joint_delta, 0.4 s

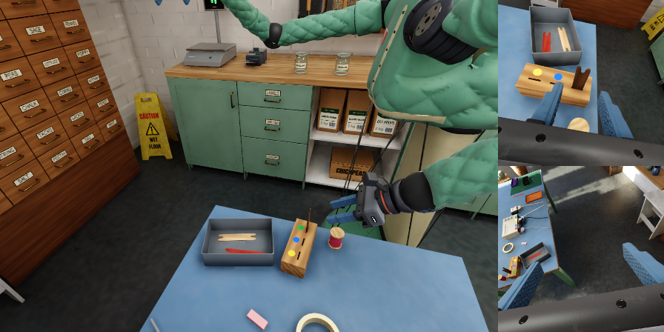R joints 75 17 -42 88 -96 78 -14, 879 89 613, 21 78 -58, 96 -26 0, 110. L joints 23 115 -94 141 -72 -35 -38, 322 534 149, 79 -17 -59, -21 -98 0, 48. Torso joints 732. Camera 427 1043 662, 18 -79 -59, -98 -19 -5

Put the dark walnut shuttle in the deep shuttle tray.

R500500500499500500500500 L499484511493523502483500
